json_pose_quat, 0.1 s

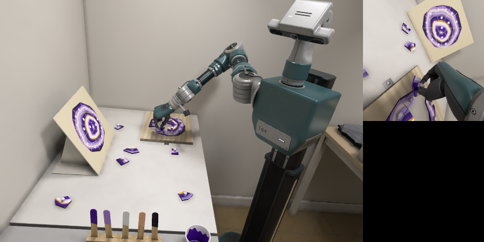R 191 -548 879, -8 -30 -95, 96 -27 0, 1, tips 15 35 124, 16 58 126, 7 45 63, -10 43 57, -22 42 51. Base. Camera 805 391 1512, -55 -69 -47, -81 58 10
{"arm": {"position": [0.191, -0.548, 0.879], "rotation": [0.093, 0.788, 0.596, -0.124], "gripper": 0.001, "thumb": [0.015, 0.035, 0.124], "index": [0.016, 0.058, 0.126], "middle": [0.007, 0.045, 0.063], "ring": [-0.010, 0.043, 0.057], "little": [-0.022, 0.042, 0.051]}, "base": [0.000, 0.000, 0.000]}

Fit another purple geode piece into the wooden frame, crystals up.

{"arm": {"position": [0.139, -0.585, 0.878], "rotation": [0.103, 0.746, 0.648, -0.115], "gripper": 0.000, "thumb": [0.016, 0.046, 0.121], "index": [0.018, 0.046, 0.121]}}
